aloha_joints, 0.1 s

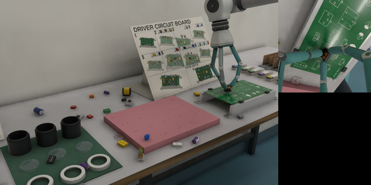R joints 72 95 -85 82 -83 90 12, 304 -611 64, -24 12 -96, -87 42 27, 18, tips 0 -12 198, 16 6 199, -17 6 199. Torso joints 344. Base. Camera 81 426 457, 46 -80 -38, -87 -50 0
[1.261, 1.666, -1.482, 1.430, -1.449, 1.579, 0.202, 0.11, 0.000, -0.012, 0.198, 0.016, 0.006, 0.199, -0.017, 0.006, 0.199, 0.344, 0.000, 0.000, 0.000]

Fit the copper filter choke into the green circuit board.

[1.254, 1.661, -1.487, 1.419, -1.441, 1.575, 0.193, 0.02, 0.000, -0.012, 0.197, 0.009, 0.005, 0.197, -0.009, 0.005, 0.197, 0.344, 0.000, 0.000, 0.000]
